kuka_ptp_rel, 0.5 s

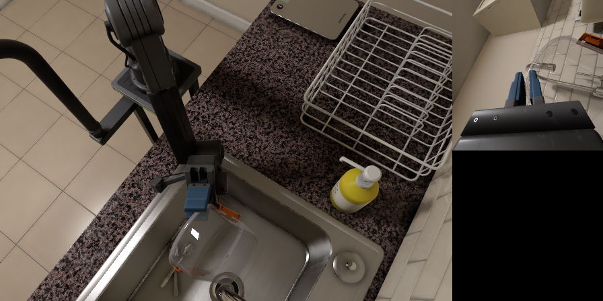R joints 33 32 133 -156 110 87, 371 -272 203, 41 -73 55, 34 -44 -83, 10. Camera 509 -342 788, -25 30 -92, 83 56 -4

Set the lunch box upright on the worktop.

PTP_REL {A1 -2.60, A2 0.36, A3 0.12, A4 -1.75, A5 -4.07, A6 -11.19}
GRIP(0.0)
